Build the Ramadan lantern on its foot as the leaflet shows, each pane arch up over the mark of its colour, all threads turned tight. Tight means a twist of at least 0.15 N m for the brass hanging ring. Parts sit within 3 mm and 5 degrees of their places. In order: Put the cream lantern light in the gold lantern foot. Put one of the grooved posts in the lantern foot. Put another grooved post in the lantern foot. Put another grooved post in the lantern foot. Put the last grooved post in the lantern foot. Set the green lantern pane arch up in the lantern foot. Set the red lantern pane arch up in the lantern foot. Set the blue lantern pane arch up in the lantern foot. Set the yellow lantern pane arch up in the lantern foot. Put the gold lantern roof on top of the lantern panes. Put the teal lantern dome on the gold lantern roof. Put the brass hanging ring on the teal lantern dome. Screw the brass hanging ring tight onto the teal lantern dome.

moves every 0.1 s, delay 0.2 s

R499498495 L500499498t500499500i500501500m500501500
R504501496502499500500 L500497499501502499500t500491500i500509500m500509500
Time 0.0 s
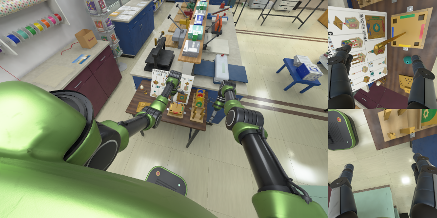C556 R595688363500600500543500590126t500425646i512574647m488574647e579601300 L524687411521588543462548421126t500575645i512426647m488426647e482633322

R511505495504496500500 L499493498502505499500t500488500i500512500m500512500
R523512494508493500500 L498488498504510497500t500489500i500511500m500511500
R534517491512489500500 L498483497506516497500t500489500i500511500m500511500
R543521486515486499500 L498479497508520496500t500489500i500511500m500511500
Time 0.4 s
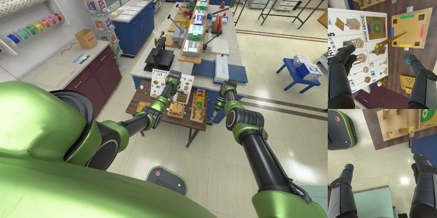C557 R597689363500600502541498591126t500425646i512574647m488574647e580602300 L524686411523587544460549422112t500565646i512436647m488436647e482633322

R548522482516483498500 L498476496509522496500t500489500i500511500m500511500
R549521476515481497500 L497476495510523496500t500489500i500511500m500511500
R549519472514480496500 L496475494510523497500t500489500i500511500m500511500
R546516465512480495500 L494478492510523498500t500489500i500511500m500511500
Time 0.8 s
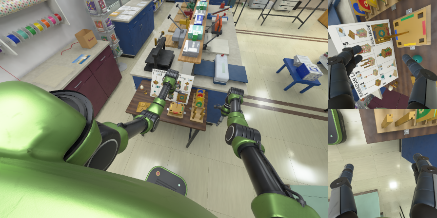C556 R610696360499598518526483595126t500425646i512574647m488574647e583617289 L524680411536582544447557437086t500552646i512449647m488449647e479637319

R544513458511479493500 L492482488510523499500t500494500i500505500m500505500
R541510451509479492500 L490489485510523500500t500492499i500507499m500507499
R537507444507479491500 L489497482510524500500t500497500i500504500m500504500
R533503438505479490500 L489505482510524501500t500492498i500507499m500507499
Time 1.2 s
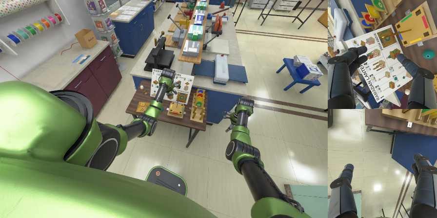C556 R627702347498595532500468595126t500425646i512574647m488574647e585635271 L522673408551576541434565462063t500540646i512460647m488460647e474642313

R528500434503479490500 L490511482510523502500t500481496i500515498m500515498
R523496432501480489500 L490515484510523502500t500494500i500504500m500504500
R518493431499481489500 L491516485510523503500t500506502i500497501m500497501
R513491430497483490500 L491517487510523503500t500511502
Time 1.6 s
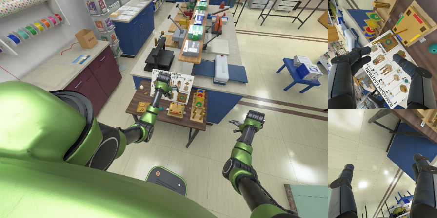C556 R637702330500593536477465591126t500425646i512574647m488574647e582644258 L519675403559573536427566485040t500528643i512470645m488470645e471645309

R509489429495484490500 L492518487511522504500
R506486429493485490500 L492519487511522505500i500498500m500498500
R503484429492486490500 L493519488511522506500
R500482432492488491500 L493519488511522507500
